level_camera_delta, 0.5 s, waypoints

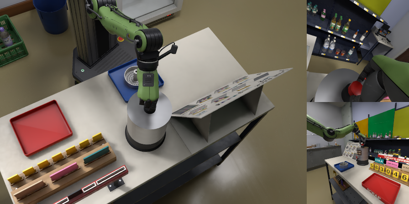R 74 943 502, 2 100 -1, 3 -1 -100, 14, tips 15 27 124, 15 68 125, 6 44 66, -10 41 58. Base. Camera 2058, 8 88 47, 100 -9 0

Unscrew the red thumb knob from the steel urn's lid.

R500500502463400570487t501515496i502483495m500501497r500503498 B500500501
